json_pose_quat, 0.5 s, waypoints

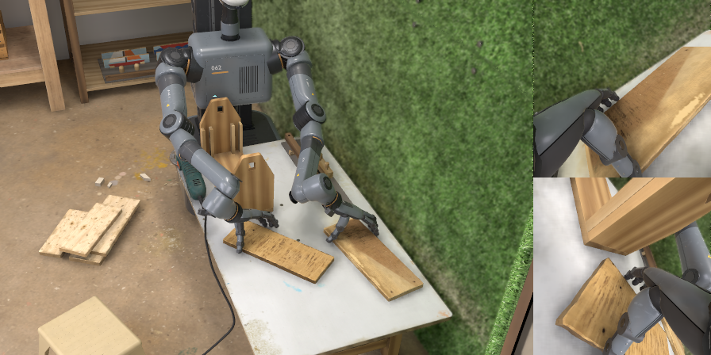R 678 -57 312, 26 26 -93, -64 77 3, 96, tips 16 -30 112, 31 121 114, 6 123 115, -19 120 113. L 740 246 310, 16 3 -99, 2 -100 -3, 96, tips 17 30 112, 31 -123 112, 6 -125 112, -20 -123 111. Base. Camera 2218 -425 1711, -78 20 -59, 24 97 1
{"right": {"position": [0.678, -0.057, 0.312], "rotation": [0.170, -0.329, 0.926, 0.079], "gripper": 0.096, "thumb": [0.016, -0.030, 0.112], "index": [0.031, 0.121, 0.114], "middle": [0.006, 0.123, 0.115], "ring": [-0.019, 0.120, 0.113]}, "left": {"position": [0.740, 0.246, 0.310], "rotation": [0.014, -0.997, -0.009, -0.080], "gripper": 0.096, "thumb": [0.017, 0.030, 0.112], "index": [0.031, -0.123, 0.112], "middle": [0.006, -0.125, 0.112], "ring": [-0.020, -0.123, 0.111]}, "base": [0.000, 0.000, 0.000]}

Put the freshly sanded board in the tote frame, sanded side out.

{"right": {"position": [0.677, -0.057, 0.309], "rotation": [0.168, -0.329, 0.926, 0.079], "thumb": [0.017, -0.031, 0.111], "index": [0.030, 0.114, 0.119], "middle": [0.006, 0.114, 0.121], "ring": [-0.018, 0.110, 0.120]}, "left": {"position": [0.740, 0.248, 0.306], "rotation": [0.016, -0.997, -0.009, -0.078], "thumb": [0.017, 0.032, 0.111], "index": [0.031, -0.127, 0.110], "middle": [0.006, -0.116, 0.120], "ring": [-0.018, -0.112, 0.118]}, "base": [0.000, 0.000, 0.001]}
